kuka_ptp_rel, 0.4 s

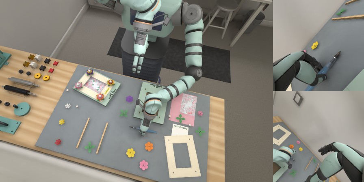R joints 136 35 -90 85 -111 95 -130, 476 53 415, 0 0 -100, 100 0 0, 81, tips 13 -10 103, 18 89 104, 3 90 105. L joints 56 29 -45 73 51 -79 68, 625 129 22, 0 0 -100, -100 3 0, 9, tips 14 -27 104, 18 -49 106, 4 -49 105. Torso joints 278. Base. Camera 866 120 911, -46 -9 -88, -25 97 4

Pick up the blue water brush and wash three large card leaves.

R: PTP_REL {A1 0.08, A2 0.10, A3 0.03, A4 0.22, A5 -0.01, A6 0.05, A7 0.12}
L: PTP_REL {A1 1.49, A2 1.18, A3 1.81, A4 3.33, A5 3.36, A6 -5.42, A7 1.52}
L: GRIP(0.0)
L: SET_thumb({thumb_x 1.0, thumb_y 0.2, thumb_z 0.6})
